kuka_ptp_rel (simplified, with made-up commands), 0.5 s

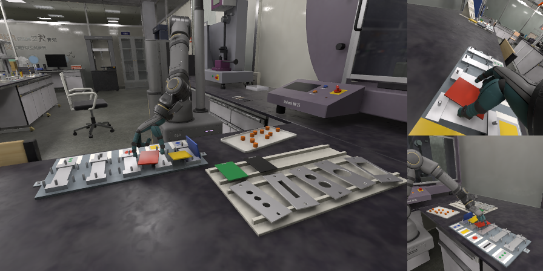R joints 1 18 -15 119 123 -37 -40, 453 -205 845, 34 -6 -94, -20 -98 -1, 46, tips 13 -1 104, 13 79 105, 5 36 62. Torso joints 460. Base. Camera 1055 -261 1112, -87 34 -35, 37 93 -1

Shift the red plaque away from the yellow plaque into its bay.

PTP_REL {A1 -0.14, A2 0.68, A3 -0.10, A4 0.15, A5 -0.66, A6 0.48, A7 1.08}
GRIP(44.4)
SET_thumb({thumb_x -0.1, thumb_y 2.6, thumb_z 0.5})
SET_index({index_x 0.0, index_y -3.5, index_z 0.0})
